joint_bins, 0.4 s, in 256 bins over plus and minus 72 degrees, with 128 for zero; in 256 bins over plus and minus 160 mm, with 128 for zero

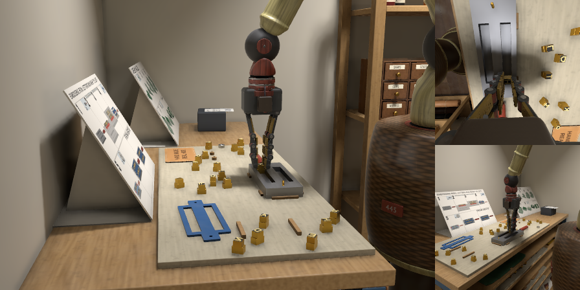R joints 28 8 36 107 0 28 -95, 432 -218 899, 0 0 -100, 92 -39 0, 14. Torso joints 240. Base. Camera 1088 714 1197, -48 -85 -22, -87 50 -1

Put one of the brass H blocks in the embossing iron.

128 128 128 128 128 128 128 51 128 128 128 128
